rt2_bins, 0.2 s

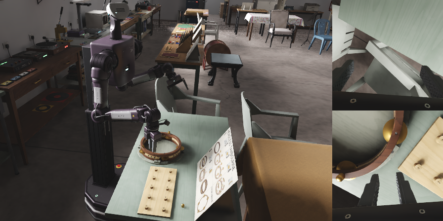R 414 -327 108, 0 -1 -100, 76 -65 0, 28. L 400 320 194, 46 13 -88, -78 -41 -47, 110. Base. Camera 827 -1499 973, -25 86 -45, 95 30 3

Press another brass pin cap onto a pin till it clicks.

0 128 128 128 128 128 128 191 128 128 128 128 128 128 0 162 93 118
